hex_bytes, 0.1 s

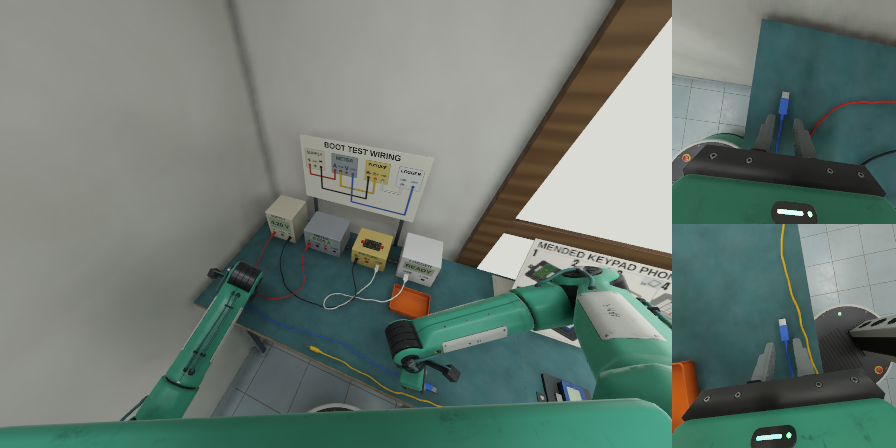R 233 725 136, 39 91 -16, -38 0 -93, 27. L -328 726 368, -38 91 17, 39 -1 92, 27. Base. Camera 776, 0 70 71, 100 0 0

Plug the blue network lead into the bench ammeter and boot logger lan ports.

80C7FD827800800800C228117FA82A800800800C21800800800
